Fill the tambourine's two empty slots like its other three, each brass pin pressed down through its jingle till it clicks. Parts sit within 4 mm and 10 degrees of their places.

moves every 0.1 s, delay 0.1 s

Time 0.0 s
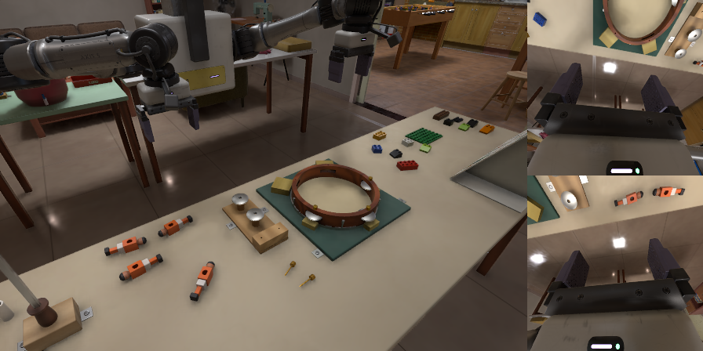C535 R447573396500600500418500442094e367538406 L556556444500600500418500442094e559523524

hold
B501500496
B503500487
B506500473
B509500459
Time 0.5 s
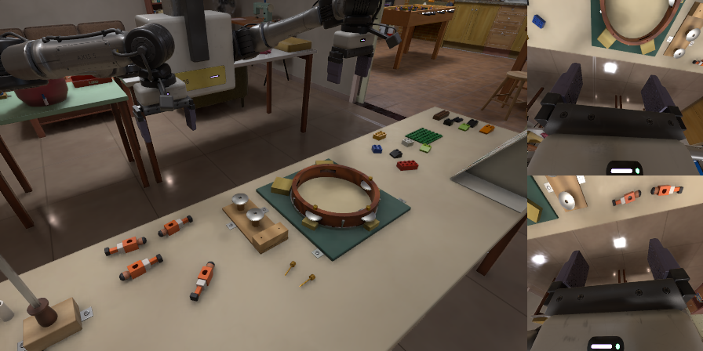C535 R443573395500600500416500446094e363538407 L553556438500600500416500445094e559523518

B512501447
B514501438
B516502430
B517503425
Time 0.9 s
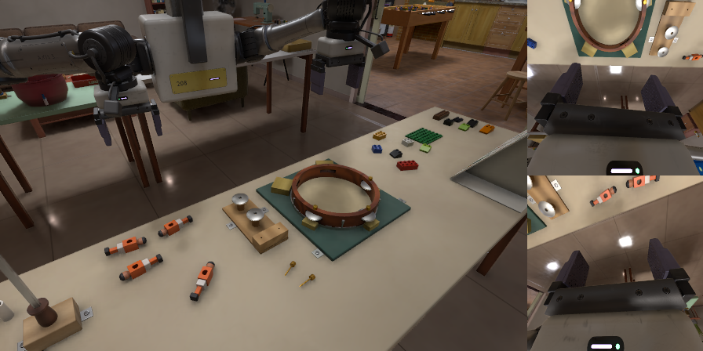C535 R421573390500600500408500461094e344538416 L537556413500600500408500461094e557523491

B518504423
B517504424
B516505426
B514506431
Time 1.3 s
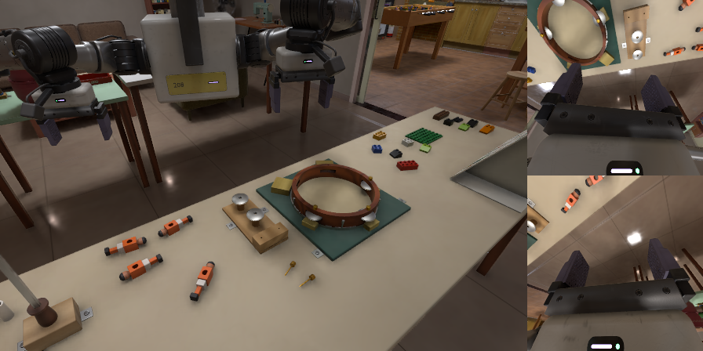C535 R393573389500600500402500483094e325538432 L512556386500600500402500483094e548523458

B512506439
B510505449
B508504461
B505503474
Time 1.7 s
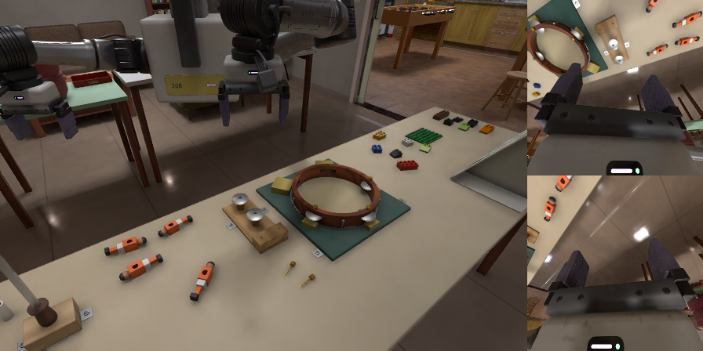C535 R375573393500600500400500498094e314538446 L492556371500600500400500498094e539523437

B502502488
hold
hold
hold
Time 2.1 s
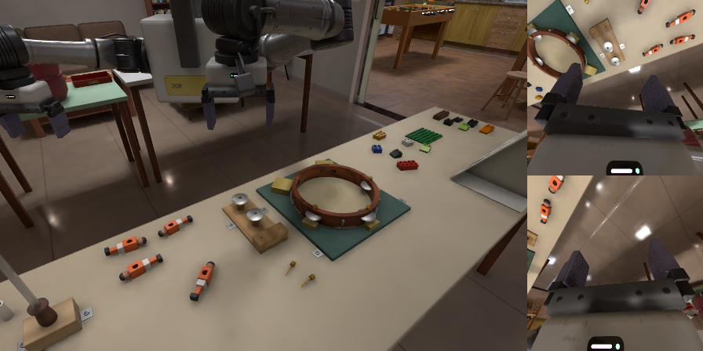C535 R373573394500600500400500500094e313538448 L489556370500600500400500500094e538523434

hold
hold
hold
R500499500 L500499500
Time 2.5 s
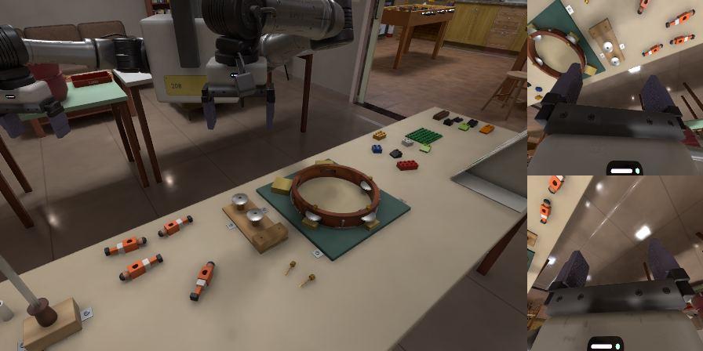C535 R373573394500600500400500500094e313538448 L489556370500600500400500500094e538523434

R500494500e500494500 L500494500e500494500
R500486500e500486500 L500486500e500486500
R500478500e500479500 L500478500e500479500
R500473499e500476500 L500473499e499476500
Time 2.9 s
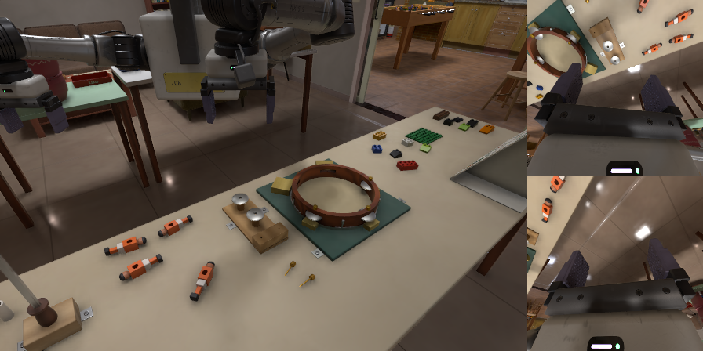C535 R373567394500600500400500500094e313533448 L489550370500600500400500500094e538518434

R500473500e501475500 L500473500e499475500
R500477500e500478500 L500477500e500477500
R500478500e500478500 L500478500e500478500
R500478500e500478500 L500478500e500478500
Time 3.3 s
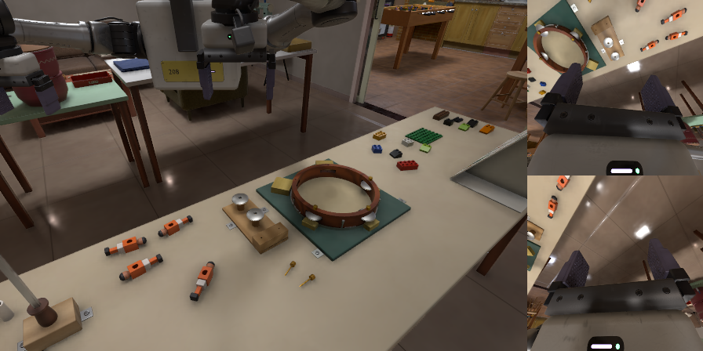C535 R373556394500600500400500500094e313523448 L489540370500600500400500500094e538508434

R500478500e500478500 L500478500e500478500
R500480500e500479500 L500480500e500479500
R500485500e499481500 L500485500e501481500
R500493500e499488500 L500492500e502489500
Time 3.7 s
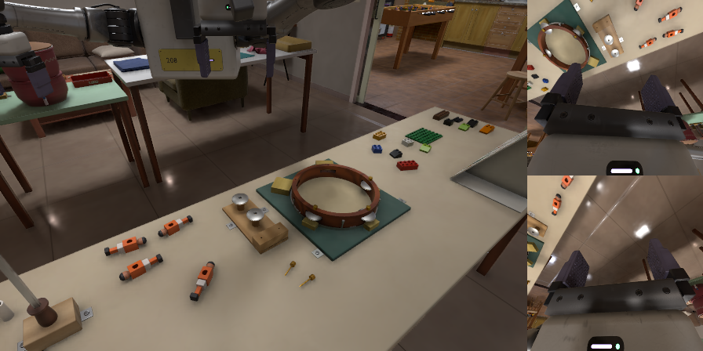C535 R373548394500600500400500500094e313514448 L489531370500600500400500500094e538499434

R500498500
hold
hold
hold
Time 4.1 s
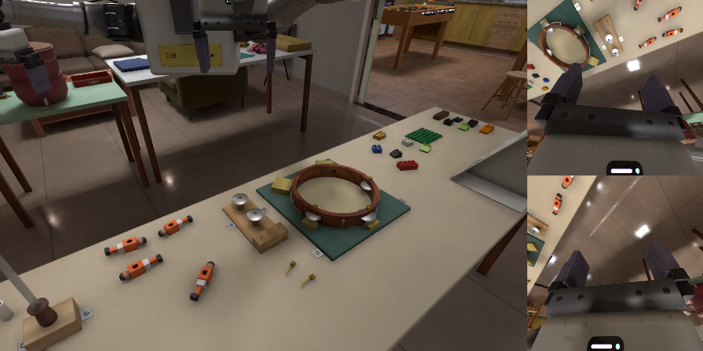C535 R373548394500600500400500500094e313513448 L489531370500600500400500500094e538498434

L499509504500500500469
L498520510
L498534516
L497543520e518515505
